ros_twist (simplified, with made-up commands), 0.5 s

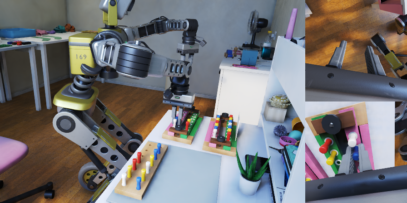R 335 -263 46, 1 0 -100, -93 38 -1, 11. L 418 127 181, 0 0 -100, -83 -56 0, 39. Base. Camera 199 -1128 448, 4 94 -35, 100 -2 5

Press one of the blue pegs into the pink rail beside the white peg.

right_twist: {linear: {x: 0.002, y: 0.001, z: 0.006}, angular: {x: 0.00, y: 0.00, z: 0.00}}
right_gripper: {position: 0.023}
left_twist: {linear: {x: 0.000, y: 0.000, z: 0.000}, angular: {x: 0.00, y: 0.00, z: 0.00}}
left_gripper: {position: 0.039}
cmd_vel: {linear: {x: 0.000, y: 0.000}, angular: {z: 0.000}}
